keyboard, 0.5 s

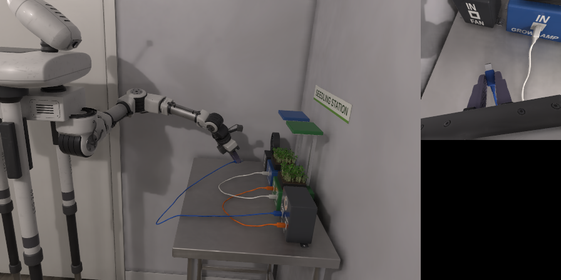R 149 537 1356, 51 82 26, 45 0 -89, 16. Camera 612, 2 32 95, 100 -5 0

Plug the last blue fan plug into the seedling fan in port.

> d44 f4 w29 e19 x16
